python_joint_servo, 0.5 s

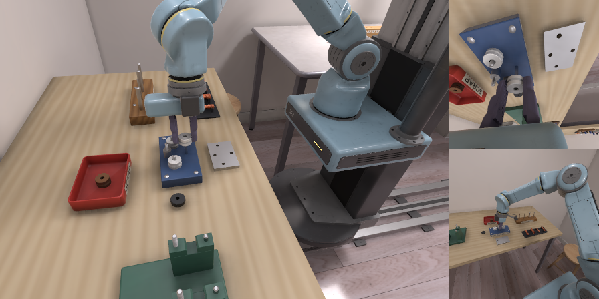R joints 9 44 47 94 -45 60 -60, 567 224 67, 0 17 -98, -100 1 0, 24. Torso joints 411. Base. Camera 609 643 384, -20 -74 -64, -97 23 4
arm.servo_j([0.159, 0.766, 0.828, 1.636, -0.780, 1.054, -1.053])
arm.gripper.move(0.024)
torso.move(0.411)
base.move(0.000, 0.000, 0.000)

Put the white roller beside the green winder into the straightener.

arm.servo_j([0.153, 0.781, 0.817, 1.652, -0.788, 1.017, -1.036])
arm.gripper.move(0.017)
